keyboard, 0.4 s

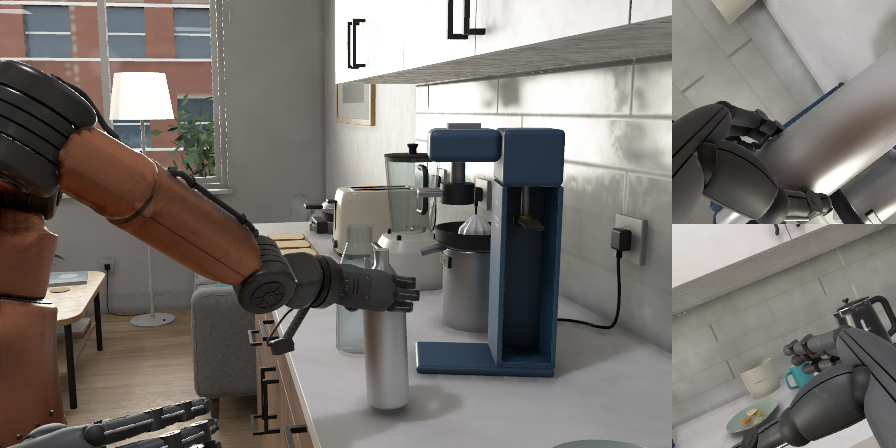R -134 220 460, 52 9 85, 82 -32 -47, 81, tips 13 -10 103, 18 89 104, 3 90 105, -11 90 102. L 63 259 909, 28 31 91, -95 0 30, 53, tips 16 -7 105, 18 -72 105, 4 -72 105, -10 -70 102. Camera 417, 0 17 99, 100 1 0

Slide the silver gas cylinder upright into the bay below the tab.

L> d73 r10 w16 k1 q1 x15
